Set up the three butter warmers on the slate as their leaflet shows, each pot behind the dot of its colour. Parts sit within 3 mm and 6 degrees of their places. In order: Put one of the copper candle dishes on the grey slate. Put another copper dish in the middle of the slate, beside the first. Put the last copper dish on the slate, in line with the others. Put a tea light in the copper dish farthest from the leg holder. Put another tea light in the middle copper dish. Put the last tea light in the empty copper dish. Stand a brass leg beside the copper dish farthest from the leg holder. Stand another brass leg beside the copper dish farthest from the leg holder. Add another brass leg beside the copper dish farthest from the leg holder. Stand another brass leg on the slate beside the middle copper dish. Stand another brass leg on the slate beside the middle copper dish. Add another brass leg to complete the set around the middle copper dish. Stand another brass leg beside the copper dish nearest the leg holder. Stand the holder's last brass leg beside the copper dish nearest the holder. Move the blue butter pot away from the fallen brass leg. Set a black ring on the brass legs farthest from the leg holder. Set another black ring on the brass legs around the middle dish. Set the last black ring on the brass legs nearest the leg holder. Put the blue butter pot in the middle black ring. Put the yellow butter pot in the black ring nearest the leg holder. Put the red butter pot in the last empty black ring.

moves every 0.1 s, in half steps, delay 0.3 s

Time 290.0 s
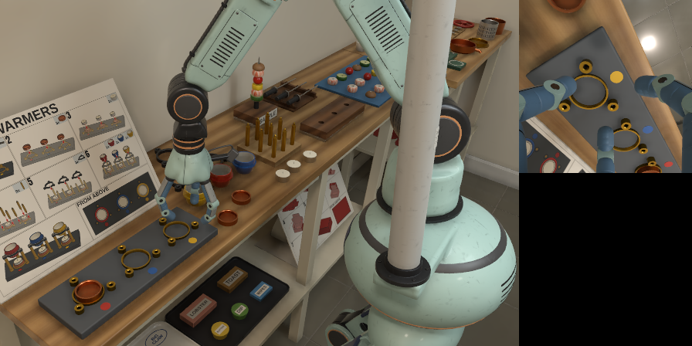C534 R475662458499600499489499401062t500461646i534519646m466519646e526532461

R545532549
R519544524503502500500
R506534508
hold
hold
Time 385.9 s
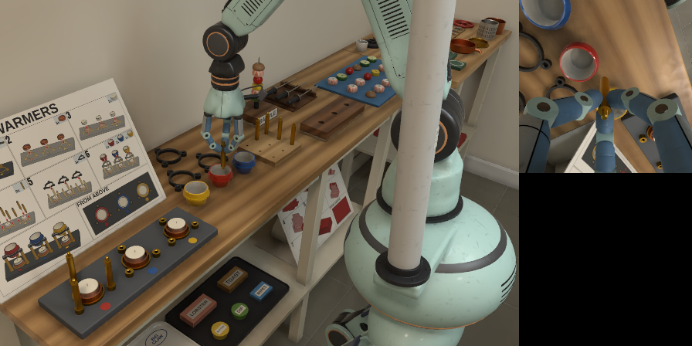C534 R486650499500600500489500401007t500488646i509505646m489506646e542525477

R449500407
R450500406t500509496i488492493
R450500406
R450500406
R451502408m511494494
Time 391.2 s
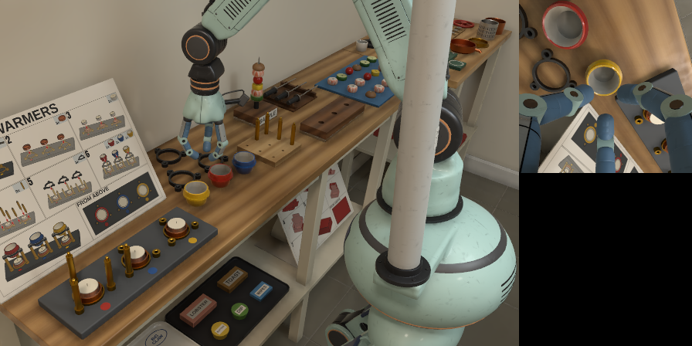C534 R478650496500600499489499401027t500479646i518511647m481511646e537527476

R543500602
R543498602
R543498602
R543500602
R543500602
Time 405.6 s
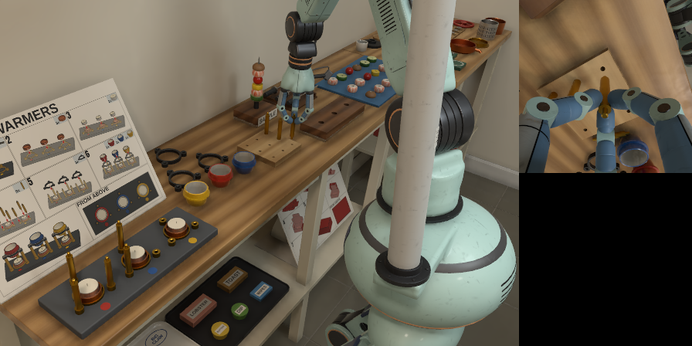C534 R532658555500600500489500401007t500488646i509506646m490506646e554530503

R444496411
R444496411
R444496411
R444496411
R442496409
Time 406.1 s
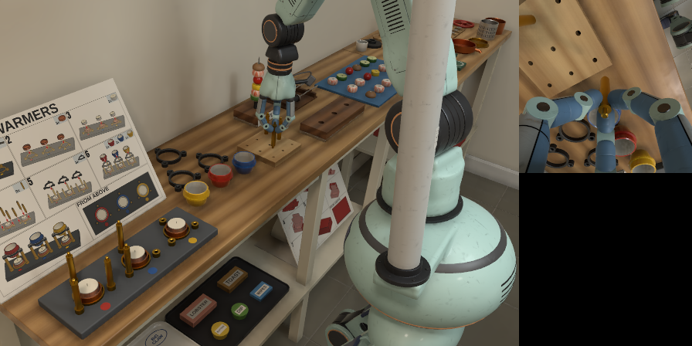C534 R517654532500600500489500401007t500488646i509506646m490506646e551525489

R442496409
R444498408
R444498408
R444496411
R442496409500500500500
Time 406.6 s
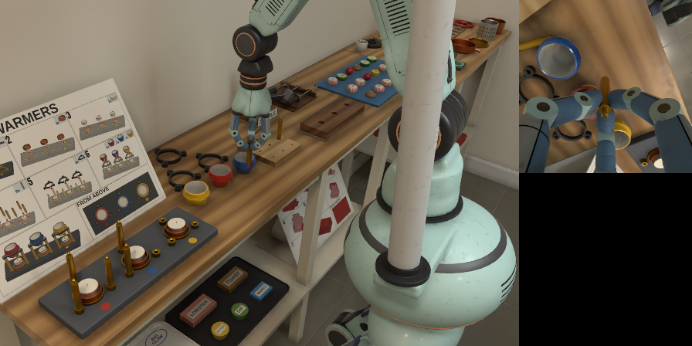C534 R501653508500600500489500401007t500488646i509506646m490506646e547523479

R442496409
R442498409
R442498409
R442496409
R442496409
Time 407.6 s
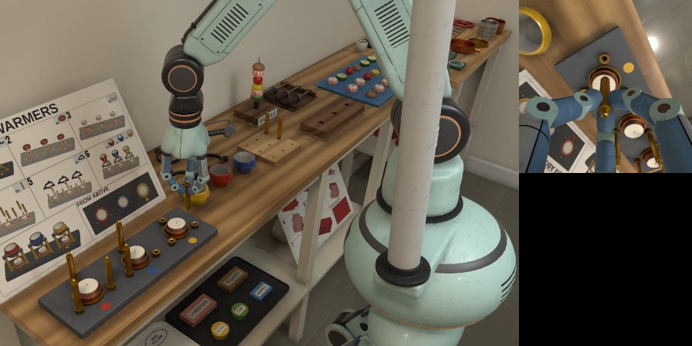C534 R469651459500600501489501401007t500488646i509506646m490506646e531529462

R477544465
R492540488
R498520499
hold
hold
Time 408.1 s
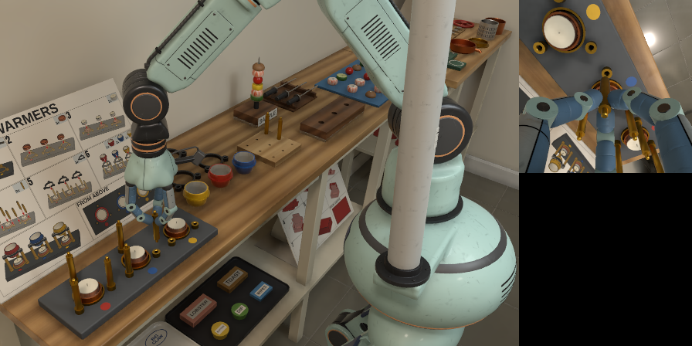C534 R457657441500600501489501401007t500488646i509506646m490506646e520537454

hold
R501506498
R501514498i489491493
R501518498
R500518500
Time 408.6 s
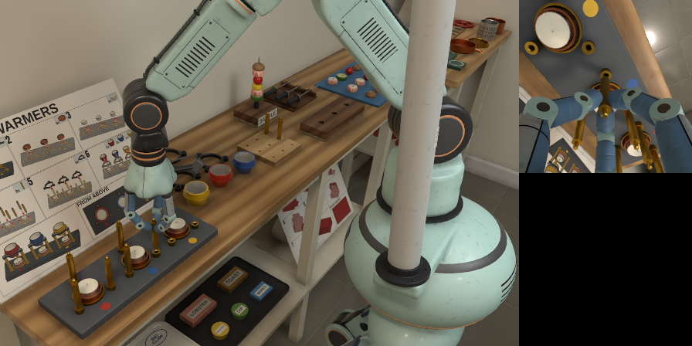C534 R457659440500600500489500401007t500488646i509506646m490506646e519538454

hold
R502504501
hold
hold
Rt500507496i491494495m509494495
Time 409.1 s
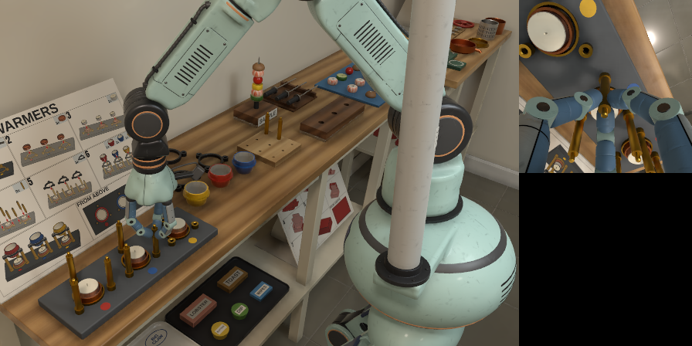C534 R457663440500600500489500401007t500488646i510505646m491505646e517540453

Rt500503499i497498499m503498499
Rt500499500i501500500m499501500
Rt500497500i503501500m497502500
Rt500495500i504502500m496502500
Rt500492500i508505500m492504500
Rt500494500i506504500m494504500
Rt500497500
R498498499i502501501m498501501
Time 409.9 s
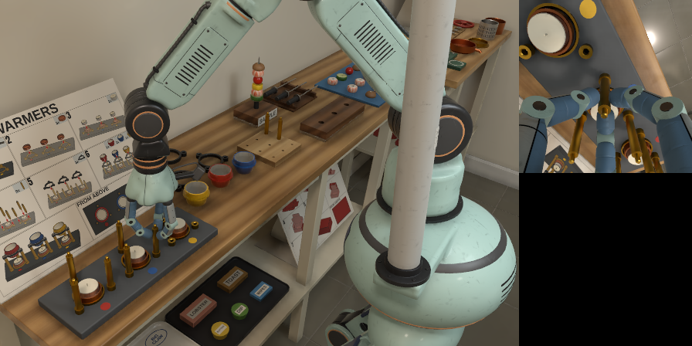C534 R457663440500600500489500401013t500484646i512506646m488507646e517540453

R498484499i501501501
R502468501
R505452509
R511446522
R525458551
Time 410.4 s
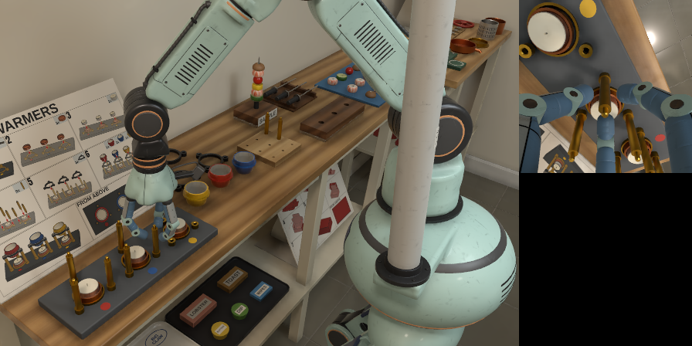C534 R457662440500600500489500401027t500478646i519510647m481511647e518539453

R539476578
R548490593
R547496595
R547498595
R548498593
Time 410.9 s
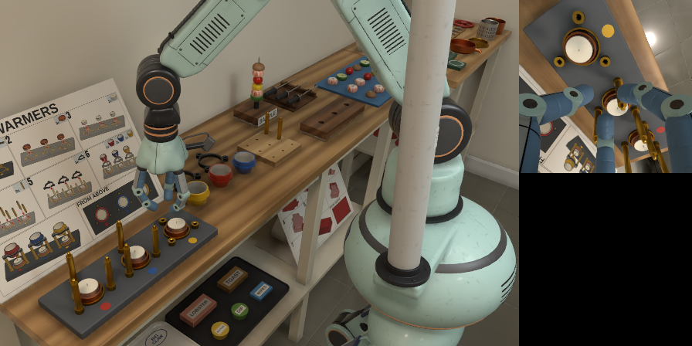C534 R463651451499600500489500401027t500478646i519511647m481511647e527531459

R550498594
R548498596
R547498595
R548498593
R550498594
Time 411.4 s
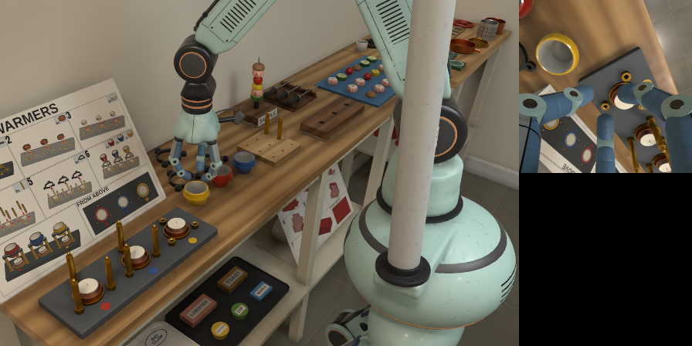C534 R476650476499600499489499401027t500478646i519511647m481511647e537526469

R547498595
R548498593
R548498593
R548498593
R548500596
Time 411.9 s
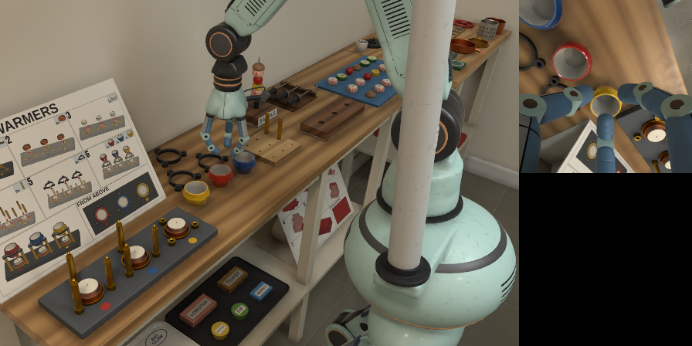C534 R490650502499600499489499401027t500478646i519511647m481511647e544524477

R548500596
R547498595500500500500
R547498595
R547498595
R548500596
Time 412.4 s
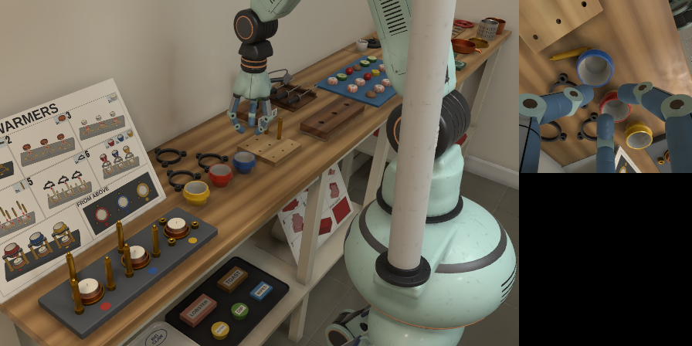C534 R504649527500600500489499401027t500478646i519511647m481511647e548525486

R547500595
R545508591
R541520580
R526536550
R512546523
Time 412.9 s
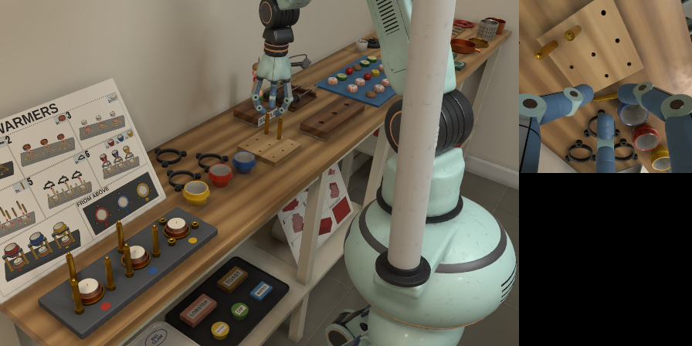C534 R517649552499600499489499401027t500478646i519511647m481511647e551529498

R502532507
hold
hold
hold
R503516500
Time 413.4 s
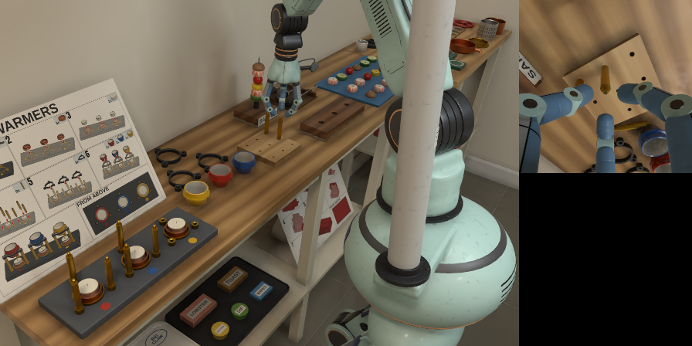C534 R524657565500600499489499401027t500478646i519511647m481511647e550535508

R504534498
R503540500
R502536501
R500522500
hold
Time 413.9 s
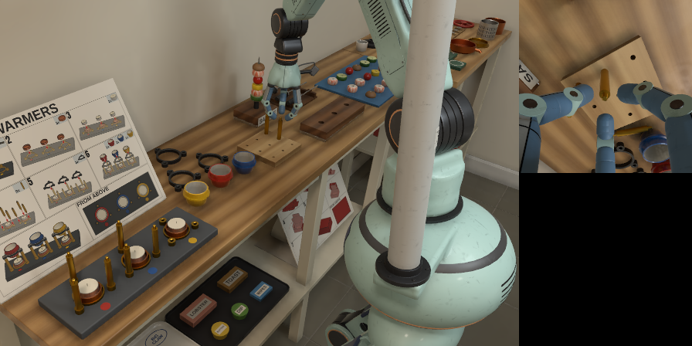C534 R524661564500600499489499401027t500478646i519511647m481511647e550537509

hold
hold
Rt500510500i495497500m505497500
hold
Rt500505500i495497500m505497500
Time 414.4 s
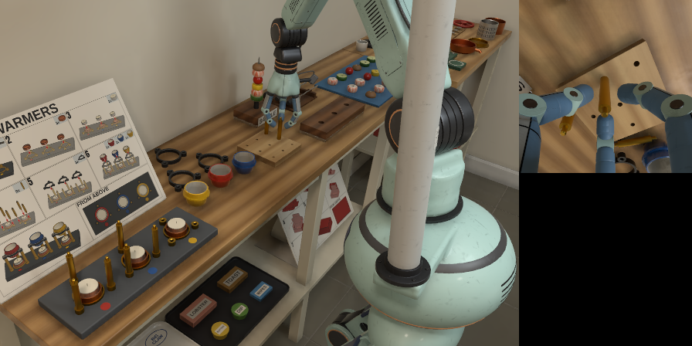C534 R524666564500600500489500401027t500478646i519511647m481511647e549539512

Rt500503500i495497500m505497500
Ri497499499m503499499
Rt500506497i493496496m507496496
Rt500502499i496498498m504498498
Rt500505497i492495496m508495496
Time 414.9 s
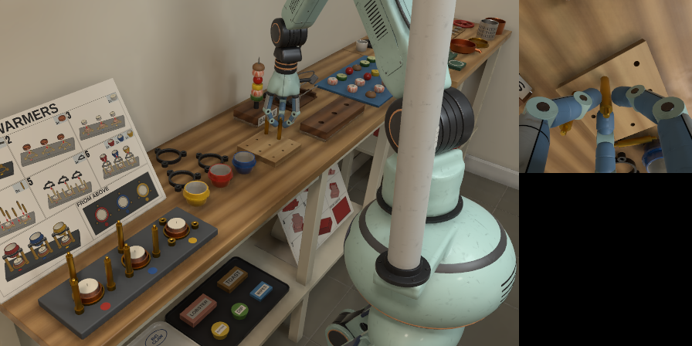C534 R524666564500600500489500401012t500487647i513507647m487507647e549539512

Rt500509495i488493493m512493493
Rt500510495i487493493m513493493
R500494500
R500484500
R500472497
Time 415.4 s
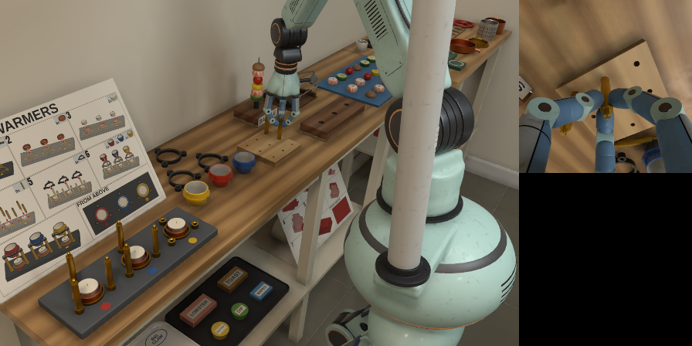C534 R524666564500600500489500401007t500490645i511506646m489506646e549539512

R499458494
R494456469
R485466433
R476478409
R471488399
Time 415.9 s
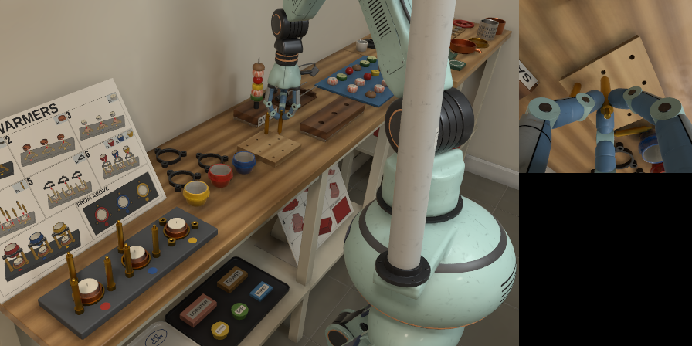C534 R524659563500600500489500401007t500490645i510506646m489506646e550536508

R469494395
R467496395
R462496397
R458496399
R457496401
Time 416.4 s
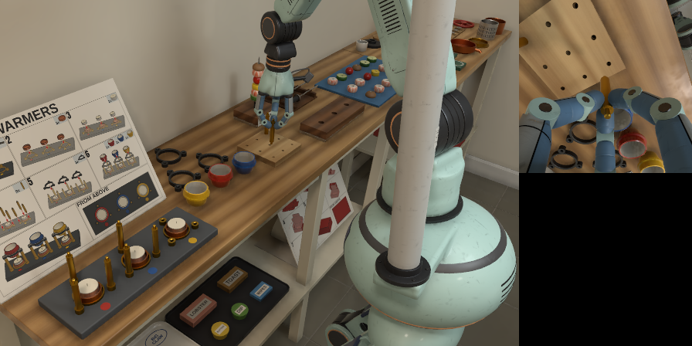C534 R517654538500600500489500401007t500490645i510506646m489506646e550527493

R453496402498500499500
R450496403
R447496403
R445496406
R441496408
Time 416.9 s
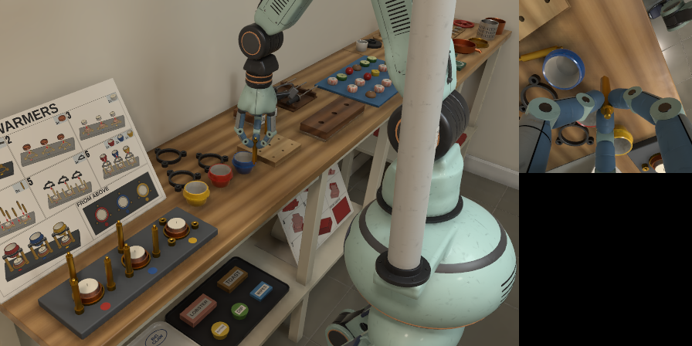C534 R504653511501600501489501401007t500490645i510506646m489506646e549523481

R438496408
R440496410
R441496408
R439496407
R438498408
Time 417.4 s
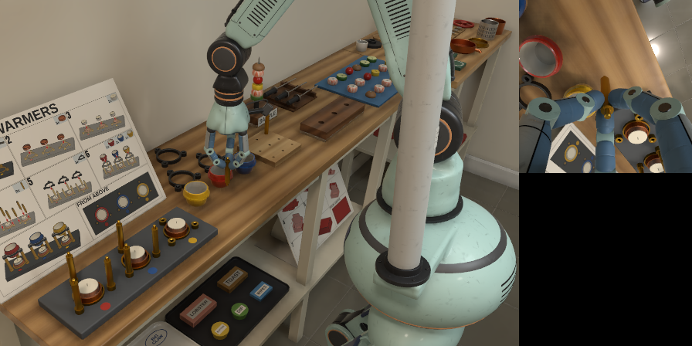C534 R489652485501600501489501401007t500490645i510506646m489506646e543523473

R438498408
R441502411
R444510413
R456524433
R475542464
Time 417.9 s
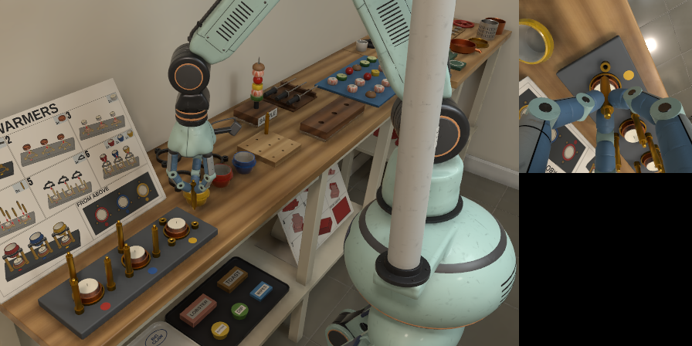C534 R472651461500600500489500401007t500490645i510506646m489506646e534527464

R490542487
R497520497
hold
hold
R497504503497500500500t500508496i487494493m514494493
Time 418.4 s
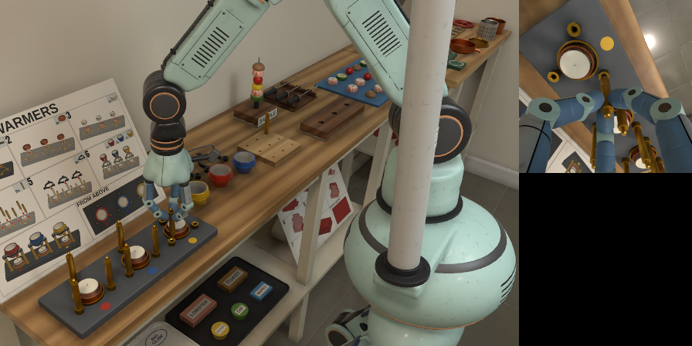C534 R464659449500600500489500401007t500490645i510506646m489506646e523534458

R496508505494500501500
R496512505494498501500
R499514502
R500514500497500500500
R500514500
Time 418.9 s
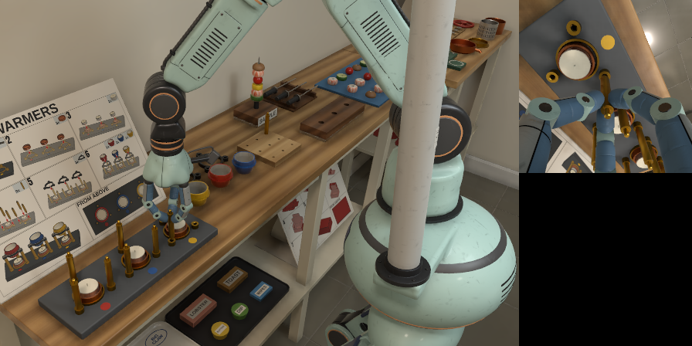C534 R463660449500600497489497401007t500490646i510506646m490506646e523535459

hold
hold
R500504500
hold
Rt500506497i490495495m510495495
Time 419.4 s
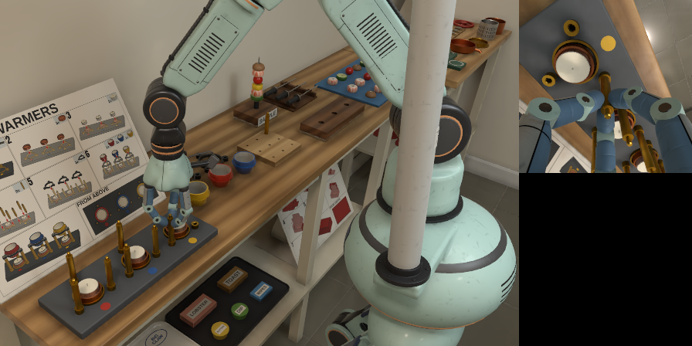C534 R463663449500600495490495401007t500490646i511506646m490506646e521536459

Rt500502499i497498498m503498498
Rt500499500i501501500m499501500
Rt500497500i503502500m497502500
Rt500495500i504502500m496502500
Rt500491500i507504500m493504500
Rt500492501i505503501
hold
R500498500
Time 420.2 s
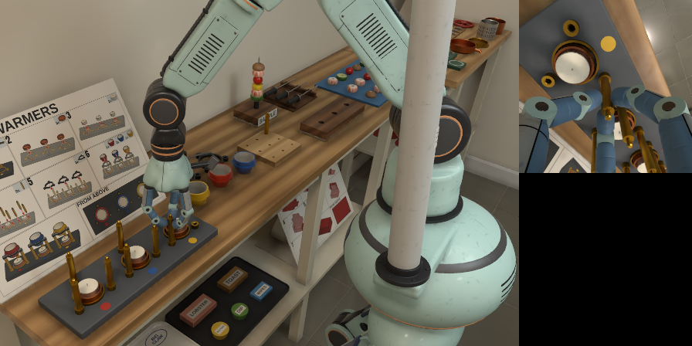C534 R463664449500600495490495401013t500487646i514507646m487507646e521537459

R500484500
R502466501
R505450509
R511446524
R521460556
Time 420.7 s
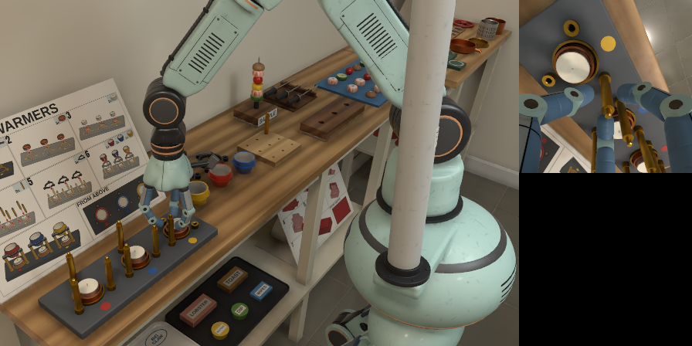C534 R463662449500600495490495401027t500479647i518510647m481511646e521536459

R533478583501500498500
R539490598
R542496601503500500500
R540498600
R540498600
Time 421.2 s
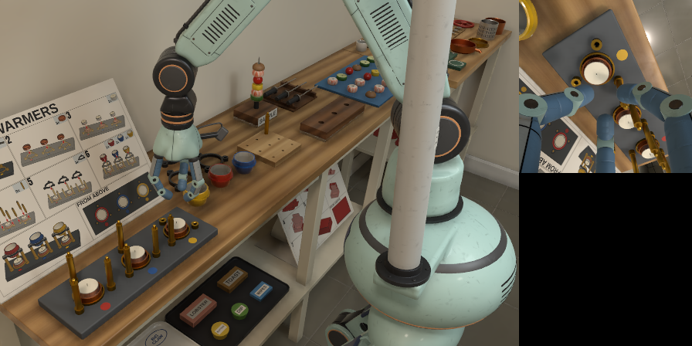C534 R468651461500600496489496401027t500479647i518510647m481511646e531529464

R540498600
R540498600
R540498600503500500500
R542498601
R540498600
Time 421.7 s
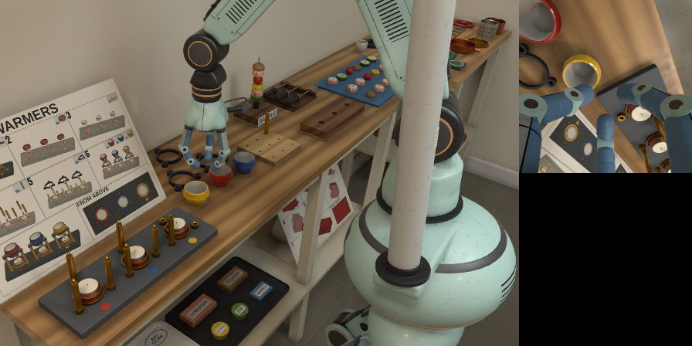C534 R480651488499600496490496401027t500479647i518510647m481511646e538526474

R542498601503502500500
R540498600
R540498600
R539498601504500498500
R540498600
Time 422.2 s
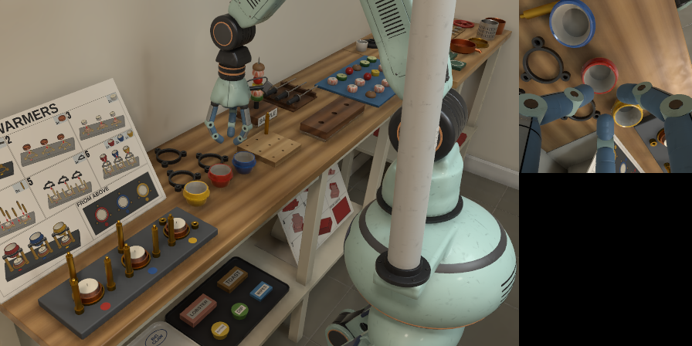C534 R491650515499600497489497401027t500479647i518510647m481511646e543526483

R540498600
R540498600503500500500
R540500600
R540500600503500500500
R537508594
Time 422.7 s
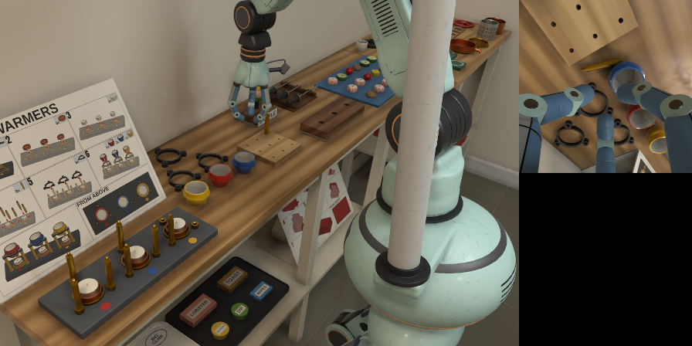C534 R503649542500600498489498401027t500479647i518510647m481511646e546529494

R534518585503500500500
R524534556
R510544526
R502532507
hold
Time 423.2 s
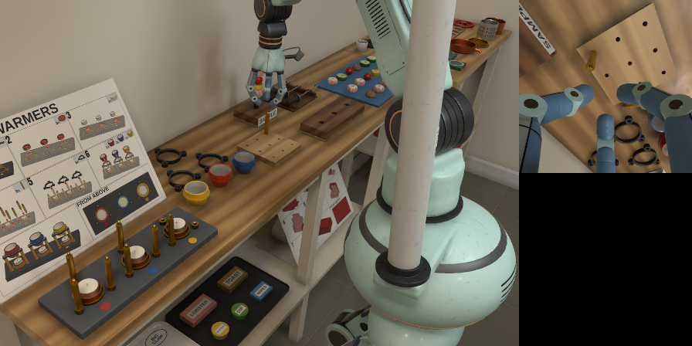C534 R514651568500600499489499401027t500479647i518510647m481511646e548536507

R500502500
hold
R498504499
R500516500
R499532502
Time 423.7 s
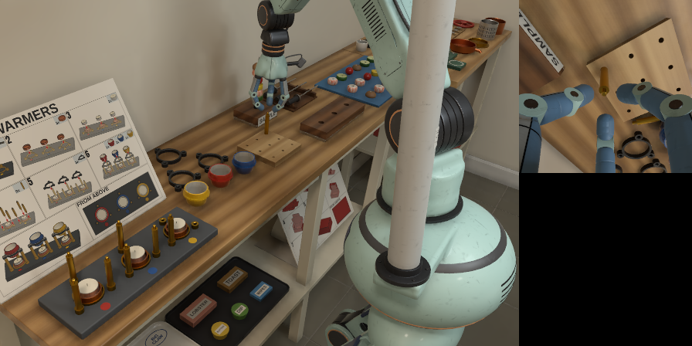C534 R516657571500600500489500401027t500479647i518510647m481511646e547540511

R499540502
R499538502
R500522500
hold
hold
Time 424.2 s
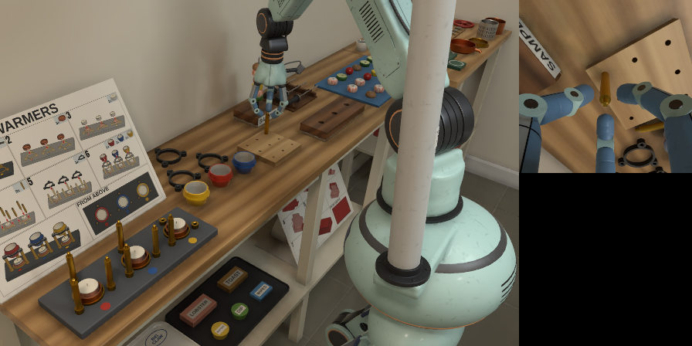C534 R515663571500600500489500401027t500479647i518510647m481511646e545543514

R500500500
Rt500505500i495497500m505498500
Rm509495500
Rt500505500i495497499
Rt500505500i495497500m504497500
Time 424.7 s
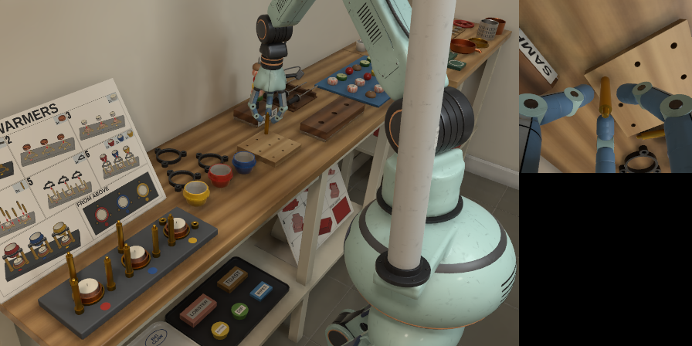C534 R515666571500600500489500401026t500479647i518510647m481511646e544544515

Rt500503500i498499500m500499500
Rt500504499i495497498m505497498
R500498500t500507497i490495495m510494495
R500490500t500510495i486492492m514492492
R498478499
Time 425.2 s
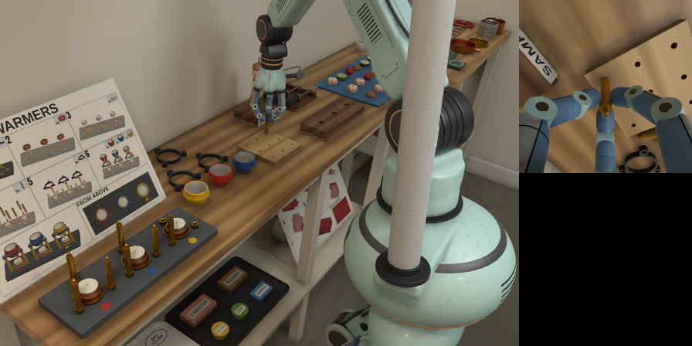C534 R515666571500600500489500401011t500486647i512507647m489506647e544544515

R498462496m512494493
R494448488t500509495
R481442464
R465446435
R454466414
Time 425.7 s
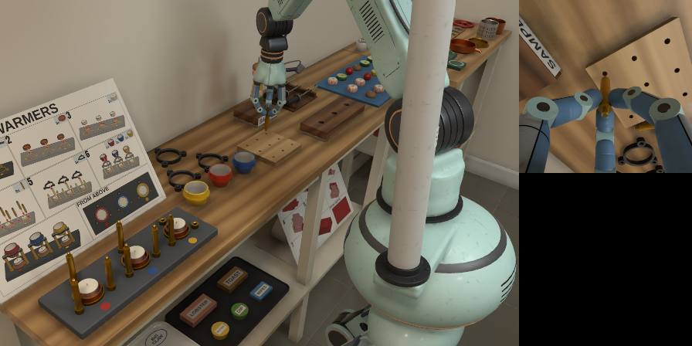C534 R515660571500600500489500401007t500488646i510506646m491505646e545542513

R449488404
R447498403
R447500403
R447500400
R447500400
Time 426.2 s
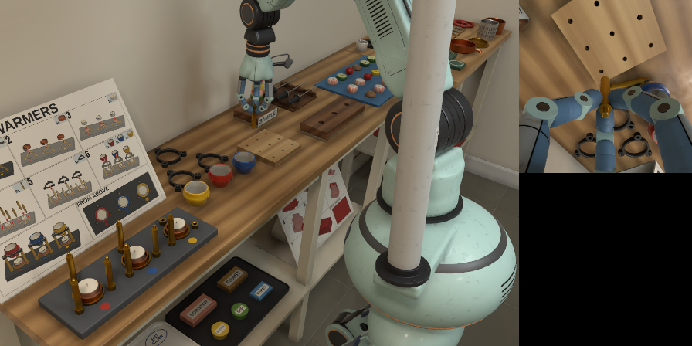C534 R504651550500600501489501401007t500488646i510506646m491505646e545533499

R447502403
R447500403
R446500402
R447500400
R447502400
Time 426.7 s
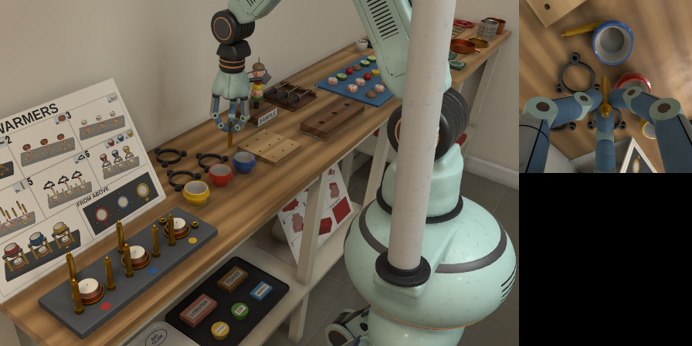C534 R489651524500600501489501401007t500488646i510506646m491505646e541529488

R447502400498500499500
R447500400i488492493
R447500400
R447500403
R447502403
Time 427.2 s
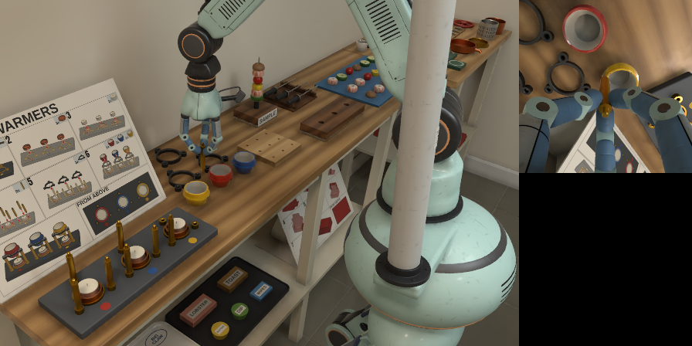C534 R474651497501600501489501401007t500488646i510506646m491505646e534529478

R449510404
R454520414
R469536444
R485546475
R495532493
